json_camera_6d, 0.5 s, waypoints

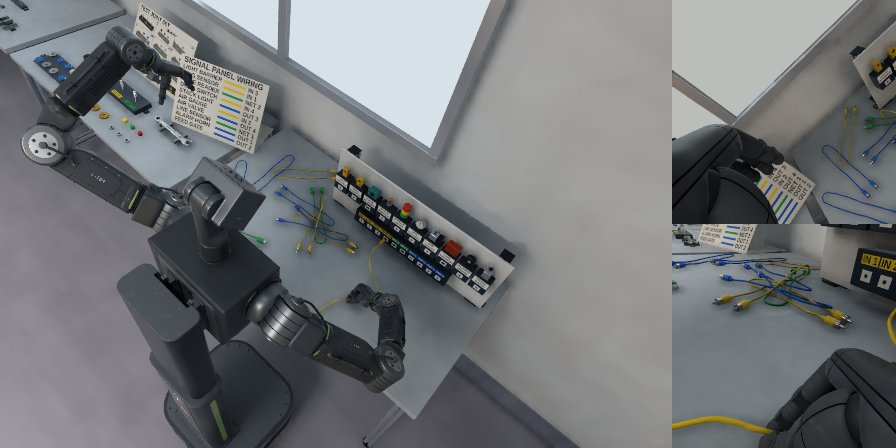R 47 265 1544, -69 45 57, -2 -80 60, 0, tips 14 31 105, 14 43 105, 5 37 56, -8 36 49, -18 34 45. L -443 -361 1212, -13 60 79, -65 55 -52, 81, tips 13 10 103, 18 -89 104, 3 -90 105, -11 -90 102, -24 -88 86. Base. Camera 1390, 13 -60 -79
{"right": {"position": [0.047, 0.265, 1.544], "rotation": [-0.726, -0.400, -0.559, -0.020, -0.801, 0.599], "gripper": 0.000, "thumb": [0.014, 0.031, 0.105], "index": [0.014, 0.043, 0.105], "middle": [0.005, 0.037, 0.056], "ring": [-0.008, 0.036, 0.049], "little": [-0.018, 0.034, 0.045]}, "left": {"position": [-0.443, -0.361, 1.212], "rotation": [0.746, 0.583, -0.321, -0.653, 0.551, -0.519], "gripper": 0.081, "thumb": [0.013, 0.010, 0.103], "index": [0.018, -0.089, 0.104], "middle": [0.003, -0.090, 0.105], "ring": [-0.011, -0.090, 0.102], "little": [-0.024, -0.088, 0.086]}, "base": [0.000, 0.000, 0.000]}

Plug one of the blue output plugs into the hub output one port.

{"right": {"position": [0.047, 0.265, 1.544], "rotation": [-0.728, -0.399, -0.558, -0.020, -0.801, 0.599], "gripper": 0.015, "thumb": [0.012, 0.020, 0.105], "index": [0.013, 0.059, 0.105], "middle": [0.005, 0.037, 0.062], "ring": [-0.008, 0.034, 0.055], "little": [-0.018, 0.033, 0.049]}, "left": {"position": [-0.443, -0.361, 1.212], "rotation": [0.746, 0.584, -0.320, -0.653, 0.551, -0.519], "gripper": 0.081, "thumb": [0.013, 0.010, 0.103], "index": [0.018, -0.089, 0.104], "middle": [0.003, -0.090, 0.105], "ring": [-0.011, -0.090, 0.102], "little": [-0.024, -0.088, 0.086]}, "base": [0.000, 0.000, 0.000]}
